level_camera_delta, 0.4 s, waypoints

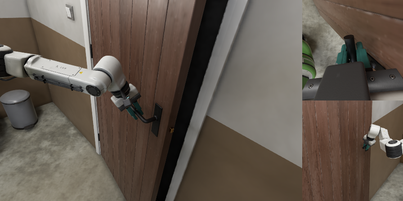R -9 436 545, 48 87 13, 72 -47 50, 20. Camera 1442, 6 56 83, 99 -11 0

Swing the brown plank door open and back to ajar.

R505499504499497500480
